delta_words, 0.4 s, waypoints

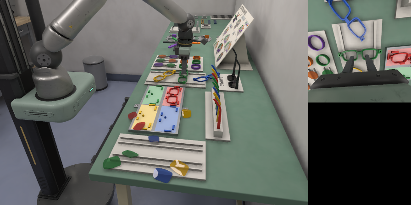R 132 464 1079, 0 100 0, -19 0 -98, 34. Camera 522, -1 51 86, 100 3 0

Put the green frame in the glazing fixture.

R down 28
